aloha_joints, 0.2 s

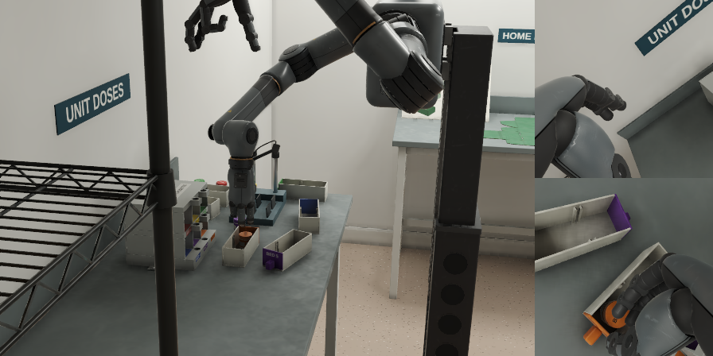R joints 65 11 -88 61 -102 58 146, 425 107 87, 8 -45 -89, -13 88 -46, 16, tips 17 31 123, 25 62 124, 6 63 124, -13 40 67. L joints -25 77 68 122 93 -98 16, 375 487 589, 0 0 -100, -100 0 0, 96, tips 17 13 122, 29 -106 123, 6 -107 125, -13 -40 67. Torso joints 884. Base. Camera 8 1807 771, 20 -93 -31, -98 -21 0
[-0.431, 1.335, 1.192, 2.132, 1.630, -1.705, 0.276, 1.00, 0.017, 0.013, 0.122, 0.029, -0.106, 0.123, 0.006, -0.107, 0.125, -0.013, -0.040, 0.067, 1.141, 0.184, -1.539, 1.058, -1.773, 1.010, 2.541, 0.16, 0.017, 0.031, 0.123, 0.025, 0.062, 0.124, 0.006, 0.063, 0.124, -0.013, 0.040, 0.067, 0.884, 0.000, 0.000, 0.000]

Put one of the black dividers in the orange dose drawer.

[-0.431, 1.335, 1.192, 2.132, 1.630, -1.705, 0.275, 1.00, 0.017, 0.013, 0.122, 0.029, -0.106, 0.123, 0.006, -0.107, 0.125, -0.013, -0.040, 0.067, 1.112, 0.277, -1.531, 1.149, -1.734, 0.989, 2.358, 0.18, 0.017, 0.029, 0.124, 0.025, 0.063, 0.124, 0.006, 0.063, 0.125, -0.013, 0.040, 0.067, 0.884, 0.000, 0.000, 0.000]
